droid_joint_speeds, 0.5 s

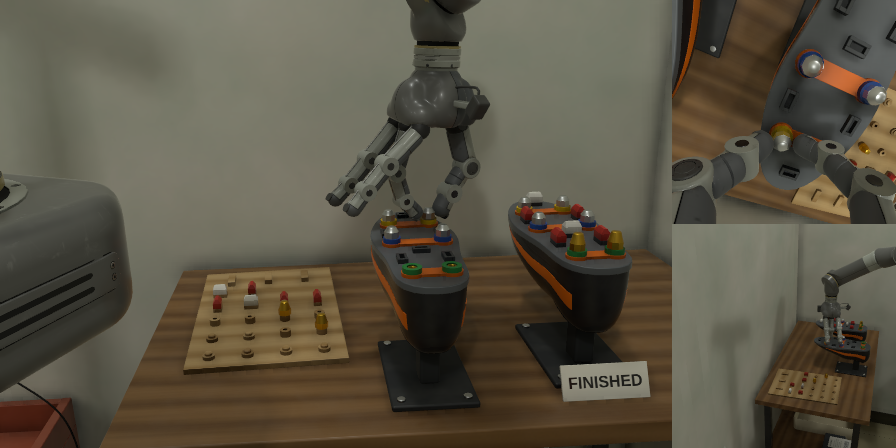R joints 32 52 31 81 -45 68 -152, 678 -125 182, -4 4 -100, -74 67 6, 17, tips 0 -22 176, 30 124 157, 0 19 178, -30 122 160. Torso joints 791. Base. Camera -159 -379 427, 86 40 -30, 41 -91 -3

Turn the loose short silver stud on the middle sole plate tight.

[0.01, 0.01, 0.03, 0.00, -0.06, 0.02, -0.29, 1.00, 0.000, 0.003, -0.003, 0.000, -0.013, 0.011, 0.000, -0.005, -0.004, 0.000, -0.011, 0.009, 0.000, 0.000, 0.000, 0.000]
